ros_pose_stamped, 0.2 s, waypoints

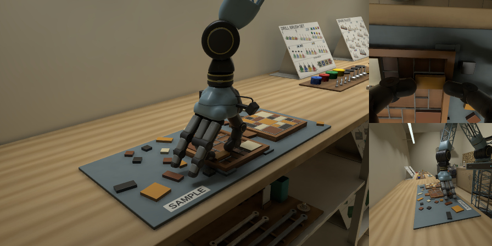R 680 100 31, 0 1 -100, 30 95 1, 38, tips 0 -33 158, 30 115 165, 0 29 160, -30 115 164. Camera 378 738 376, 50 -79 -35, -85 -52 -3
pose: {position: {x: 0.6805, y: 0.1005, z: 0.0307}, orientation: {x: 0.153, y: 0.988, z: 0.004, w: 0.001}}
gripper: {position: 0.0383}
thumb: {thumb_x: 0.0000, thumb_y: -0.0327, thumb_z: 0.1582}
index: {index_x: 0.0303, index_y: 0.1154, index_z: 0.1645}
middle: {middle_x: 0.0000, middle_y: 0.0289, middle_z: 0.1604}
ring: {ring_x: -0.0303, ring_y: 0.1155, ring_z: 0.1637}

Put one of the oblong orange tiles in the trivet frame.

pose: {position: {x: 0.6806, y: 0.1006, z: 0.0289}, orientation: {x: 0.152, y: 0.988, z: 0.004, w: 0.001}}
gripper: {position: 0.0234}
thumb: {thumb_x: 0.0000, thumb_y: -0.0313, thumb_z: 0.1579}
index: {index_x: 0.0303, index_y: 0.1153, index_z: 0.1646}
middle: {middle_x: 0.0000, middle_y: 0.0264, middle_z: 0.1596}
ring: {ring_x: -0.0303, ring_y: 0.1162, ring_z: 0.1632}
